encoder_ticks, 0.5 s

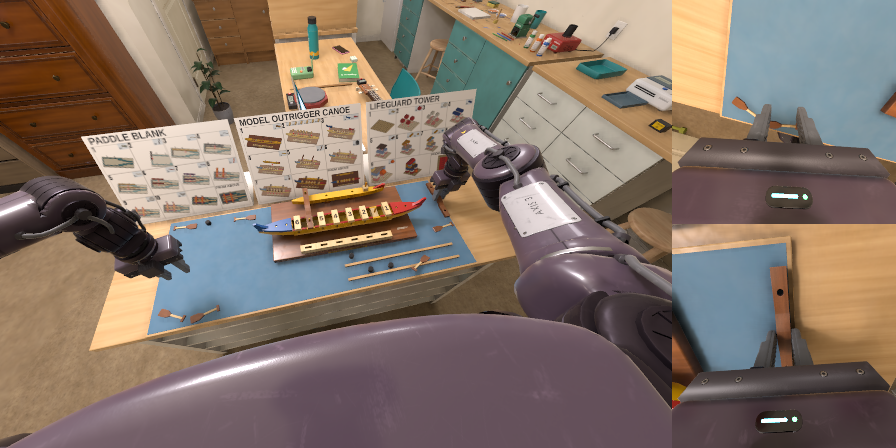R joints 75 30 -129 16 -59 38 -89, 580 -504 32, 0 0 -100, 2 -100 0, 20. L joints 104 70 -121 109 -71 -2 -38, 417 348 128, 0 0 -100, 24 -97 0, 34. Torso joints 785. Base. Camera 125 -14 683, 53 -11 -84, -20 -98 0
2906,2387,583,2232,1379,2481,1034,20,3231,2843,668,3291,1239,2030,1614,34,785,0,0,2048

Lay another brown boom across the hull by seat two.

2966,2452,695,2329,1291,2356,983,0,3232,2844,669,3292,1238,2029,1614,34,785,0,0,2048
